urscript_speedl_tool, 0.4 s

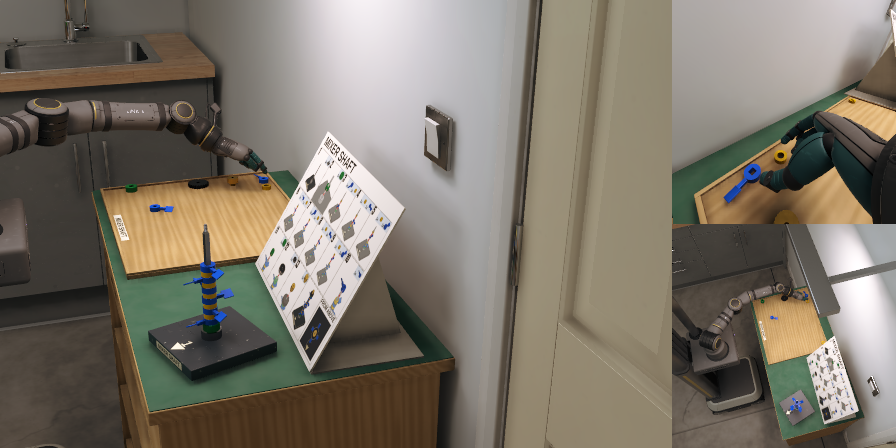R -191 702 2066, 46 74 48, 72 0 -69, 30, tips 13 10 104, 13 68 105, 5 36 62. Base. Camera 760, 0 38 93, 100 0 0

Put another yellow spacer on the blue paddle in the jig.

speedl(in_tool([-0.033, 0.068, 0.054, 0.00, 0.00, 0.00]), a=5)
rq_move(190)
set_thumb([0.000, 0.017, 0.000])
set_index([0.000, -0.018, 0.000])
set_middle([0.000, 0.000, 0.000])
set_base([0.000, 0.000, 0.000])
